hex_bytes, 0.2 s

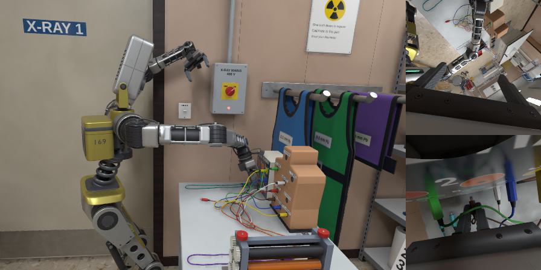R 274 515 1195, 36 92 -15, 11 -21 -97, 11. L -23 -7 1373, 28 62 -73, 73 -64 -26, 110. Base. Camera 1385, 1 23 97, 100 -4 0

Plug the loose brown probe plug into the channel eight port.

80280E8197F9961803FEE800800800800800800000800800800
